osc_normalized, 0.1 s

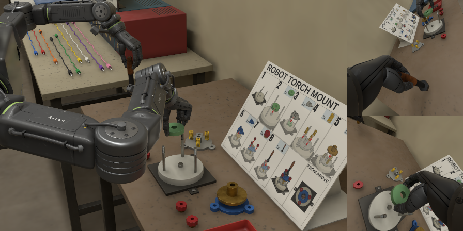R 514 -39 147, 0 0 -100, 78 62 0, 48, tips 13 7 105, 20 68 105, 5 68 105, -8 34 48, -18 34 44. L 463 360 190, 0 0 -100, -76 65 0, 15, tips 13 -24 105, 18 -52 106, 3 -50 105, -10 -45 102, -23 -46 92. Base. Camera 260 -1041 715, 22 86 -46, 97 -25 -2

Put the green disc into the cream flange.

[0.010, -0.021, -0.071, 0.001, -0.001, -0.006, 0.16, 0.000, 0.000, 0.000, 0.000, 0.000, 0.000, 0.000, 0.000, 0.000, 0.000, 0.000, 0.000, 0.000, 0.000, 0.000, 0.000, 0.000, 0.000, 0.000, 0.000, 0.000, 1.00, 0.000, 0.000, 0.000, 0.000, 0.000, 0.000, 0.000, 0.000, 0.000, 0.000, 0.000, 0.000, 0.000, 0.000, 0.000, 0.000, 0.000, 0.000]
